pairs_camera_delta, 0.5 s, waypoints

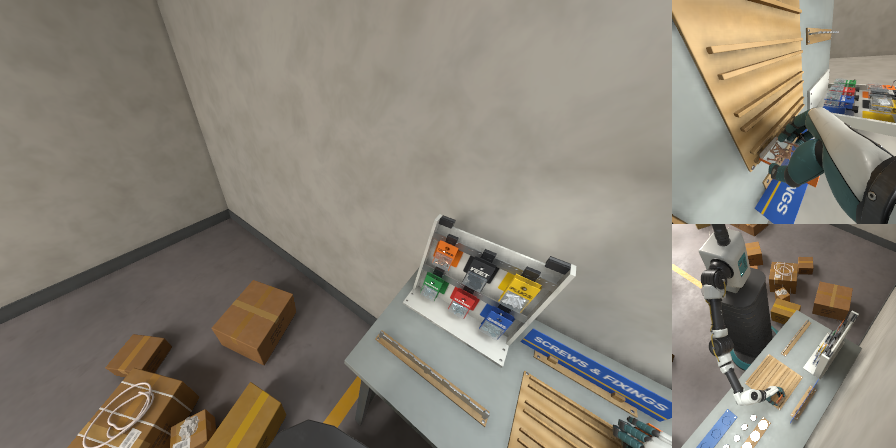R 685 494 505, 45 29 84, -85 -15 51, 40, tips 16 18 124, 21 68 124, 3 77 126, -13 73 122, -28 71 110. Base. Camera 751, -1 -80 -60

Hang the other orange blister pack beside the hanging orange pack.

position x=-143 y=-137 z=+46 rotation rx=-0.1 ry=-0.4 rz=+0.0 grip=-15 thumb thumb_x=-2 thumb_y=+10 thumb_z=-2 index index_x=+0 index_y=+0 index_z=+0 middle middle_x=+1 middle_y=-6 middle_z=-1 ring ring_x=+0 ring_y=-3 ring_z=-1 little little_x=+0 little_y=+0 little_z=+0
